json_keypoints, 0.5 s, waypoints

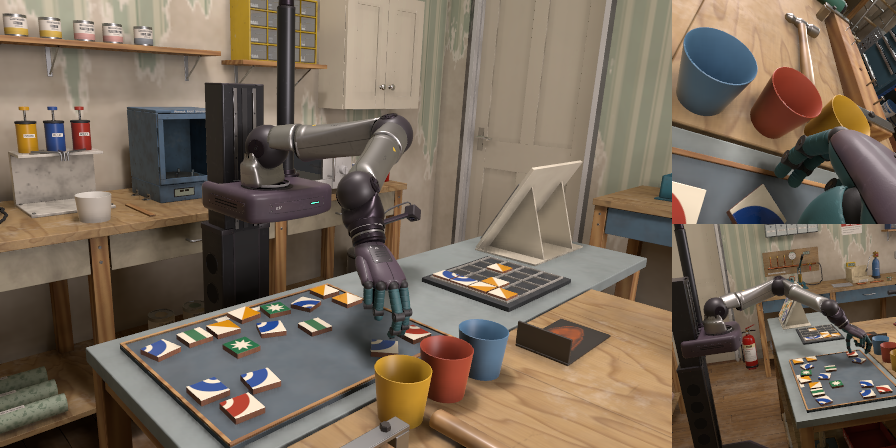R 674 -189 922, 0 0 -100, 93 -37 0, 55, tips 15 12 124, 24 82 125, 6 82 125, -10 40 66, -21 39 60. Base. Camera 1239 -850 1311, -71 66 -24, 68 73 3
{"arm": {"points": [673.8, -189.1, 1042.4, 639.6, -175.4, 922.2, 708.9, -203.4, 922.6], "thumb": [15.3, 11.9, 124.1], "index": [23.7, 81.7, 125.4], "middle": [6.1, 81.6, 125.4], "ring": [-9.8, 40.1, 65.8], "little": [-21.1, 38.8, 60.0]}, "base": [0.0, 0.0, 0.000]}

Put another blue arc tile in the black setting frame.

{"arm": {"points": [674.0, -190.5, 1042.2, 638.7, -199.4, 921.9, 711.0, -180.6, 922.5], "thumb": [15.3, 11.7, 124.1], "index": [23.6, 81.2, 125.4], "middle": [6.2, 81.2, 125.5], "ring": [-9.8, 40.2, 65.5], "little": [-21.8, 39.7, 59.4]}, "base": [-0.4, 0.6, 0.000]}
